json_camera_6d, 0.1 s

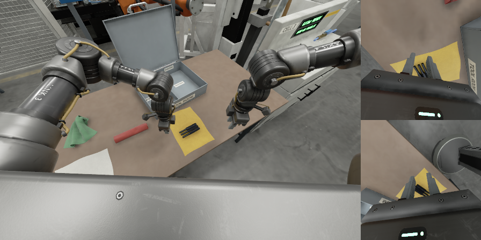R 236 16 578, 0 53 85, -8 84 -53, 30. L -69 46 656, 0 53 85, 8 -85 53, 30. Base. Head 2 58. Camera 1492, 0 -53 -85
{"right": {"position": [0.236, 0.016, 0.578], "rotation": [0.997, 0.071, -0.044, -0.083, 0.843, -0.532], "gripper": 0.030}, "left": {"position": [-0.069, 0.046, 0.656], "rotation": [-0.997, -0.071, 0.042, 0.083, -0.846, 0.527], "gripper": 0.030}, "base": [0.000, 0.000, 0.000], "head": [0.036, 1.013]}

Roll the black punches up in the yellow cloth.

{"right": {"position": [0.229, 0.022, 0.588], "rotation": [1.000, 0.012, -0.007, -0.014, 0.845, -0.534], "gripper": 0.030}, "left": {"position": [-0.059, 0.054, 0.655], "rotation": [-1.000, -0.019, 0.010, 0.022, -0.848, 0.529], "gripper": 0.030}, "base": [0.000, 0.000, 0.000], "head": [0.038, 1.013]}
